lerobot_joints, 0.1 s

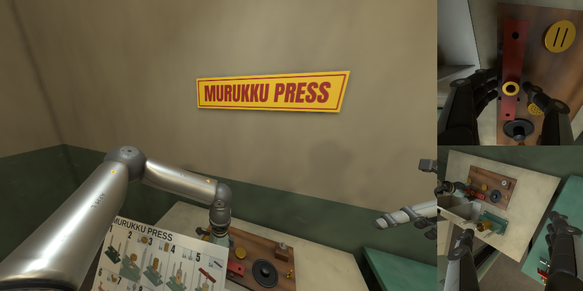R joints 151 53 -125 103 -71 45 -149, 515 -254 1145, 15 38 -91, 42 -86 -29, 126, tips 0 -75 145, 23 74 147, 0 74 147, -23 74 147. L joints 109 32 -125 106 -62 9 -19, 511 182 807, 0 0 -100, 100 -1 0, 42, tips 0 31 145, 23 -29 147, 0 -29 147, -23 -29 147. Torso joints 646. Base. Head 22 19. Camera 142 34 1416, 88 36 -32, 38 -93 0
{"right_j1.pos": 150.6, "right_j2.pos": 52.7, "right_j3.pos": -125.4, "right_j4.pos": 102.9, "right_j5.pos": -71.4, "right_j6.pos": 45.0, "right_j7.pos": -148.9, "right_grip.pos": 100, "right_thumb_x.pos": 0.0, "right_thumb_y.pos": -75.3, "right_thumb_z.pos": 145.1, "right_index_x.pos": 23.0, "right_index_y.pos": 73.6, "right_index_z.pos": 146.7, "right_middle_x.pos": 0.0, "right_middle_y.pos": 73.6, "right_middle_z.pos": 146.7, "right_ring_x.pos": -23.0, "right_ring_y.pos": 73.6, "right_ring_z.pos": 146.7, "left_j1.pos": 108.9, "left_j2.pos": 31.6, "left_j3.pos": -125.2, "left_j4.pos": 105.9, "left_j5.pos": -61.9, "left_j6.pos": 8.6, "left_j7.pos": -18.8, "left_grip.pos": 34, "left_thumb_x.pos": 0.0, "left_thumb_y.pos": 31.3, "left_thumb_z.pos": 144.6, "left_index_x.pos": 23.0, "left_index_y.pos": -28.9, "left_index_z.pos": 146.7, "left_middle_x.pos": 0.0, "left_middle_y.pos": -28.9, "left_middle_z.pos": 146.5, "left_ring_x.pos": -23.0, "left_ring_y.pos": -29.2, "left_ring_z.pos": 146.6, "t1.pos": 646.1, "forward.pos": 0.0, "left.pos": 0.0, "turn_left.pos": 0.0, "pan.pos": 22.2, "tilt.pos": 18.7}

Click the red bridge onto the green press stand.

{"right_j1.pos": 150.6, "right_j2.pos": 52.8, "right_j3.pos": -125.4, "right_j4.pos": 103.0, "right_j5.pos": -71.4, "right_j6.pos": 44.9, "right_j7.pos": -148.8, "right_grip.pos": 100, "right_thumb_x.pos": 0.0, "right_thumb_y.pos": -75.3, "right_thumb_z.pos": 145.1, "right_index_x.pos": 23.0, "right_index_y.pos": 73.6, "right_index_z.pos": 146.8, "right_middle_x.pos": 0.0, "right_middle_y.pos": 73.6, "right_middle_z.pos": 146.8, "right_ring_x.pos": -23.0, "right_ring_y.pos": 73.6, "right_ring_z.pos": 146.8, "left_j1.pos": 108.3, "left_j2.pos": 31.1, "left_j3.pos": -126.1, "left_j4.pos": 105.6, "left_j5.pos": -60.7, "left_j6.pos": 7.9, "left_j7.pos": -18.7, "left_grip.pos": 21, "left_thumb_x.pos": 0.0, "left_thumb_y.pos": 21.5, "left_thumb_z.pos": 144.6, "left_index_x.pos": 23.0, "left_index_y.pos": -20.8, "left_index_z.pos": 146.7, "left_middle_x.pos": 0.0, "left_middle_y.pos": -19.8, "left_middle_z.pos": 146.5, "left_ring_x.pos": -23.0, "left_ring_y.pos": -19.5, "left_ring_z.pos": 146.6, "t1.pos": 646.4, "forward.pos": 0.0, "left.pos": 0.1, "turn_left.pos": 0.0, "pan.pos": 22.2, "tilt.pos": 18.7}
